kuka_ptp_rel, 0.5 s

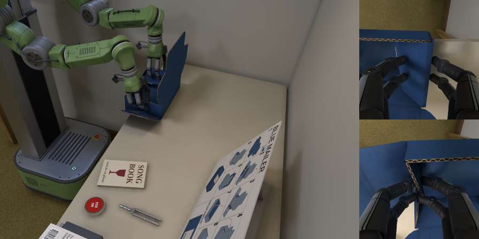R joints -12 -8 44 70 35 -110 -42, 549 -99 43, 27 6 -96, 1 100 6, 0, tips 18 -5 144, 18 9 142, -18 4 141, -18 -11 147. L joints -10 -5 52 60 45 -124 -37, 538 110 65, 11 -5 -99, 2 100 -5, 40, tips 18 27 147, 18 -29 146, -18 -29 146, -18 28 146. Torso joints 690. Base. Camera 922 -951 802, -18 72 -67, 95 30 6

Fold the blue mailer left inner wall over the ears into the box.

R: PTP_REL {A1 0.02, A2 0.09, A3 -0.06, A4 -0.09, A5 -0.01, A6 0.05, A7 -0.04}
R: GRIP(0.2)
L: PTP_REL {A1 3.22, A2 -8.88, A3 -6.04, A4 12.79, A5 -6.54, A6 20.50, A7 -14.71}
L: GRIP(32.1)
L: SET_thumb({thumb_x 0.0, thumb_y -8.2, thumb_z 0.0})
L: SET_index({index_x 0.0, index_y -3.7, index_z 0.8})
L: SET_middle({middle_x 0.0, middle_y 2.9, middle_z -0.4})
L: SET_ring({ring_x 0.0, ring_y -7.8, ring_z 0.0})
